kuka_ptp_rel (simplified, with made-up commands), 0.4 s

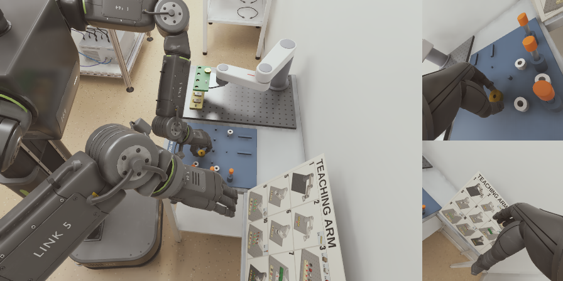R joints 148 79 -130 129 80 -73 51, 443 -301 355, 0 0 -100, 100 0 0, 81, tips 13 -10 103, 18 89 104, 3 90 105, -11 90 102, -24 88 86. L joints 88 3 -131 101 46 -75 138, 451 -2 32, 0 0 -100, -95 -32 0, 10, tips 13 -23 104, 13 -56 105, 6 -37 58, -8 -34 52, -17 -33 47. Torso joints 768. Base. Camera 439 -487 807, 5 57 -82, 100 -5 2

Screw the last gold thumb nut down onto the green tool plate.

R: PTP_REL {A1 -1.15, A2 0.15, A3 1.43, A4 -0.07, A5 0.01, A6 -0.39, A7 -0.12}
L: PTP_REL {A1 5.11, A2 8.95, A3 0.55, A4 6.51, A5 6.64, A6 -4.67, A7 6.30}
L: GRIP(0.0)
L: SET_middle({middle_x 0.1, middle_y -0.1, middle_z -3.0})
L: SET_ring({ring_x 0.1, ring_y 0.1, ring_z -1.3})
L: SET_little({little_x -0.7, little_y -0.5, little_z -2.1})
SET_torso({t1 -0.8})
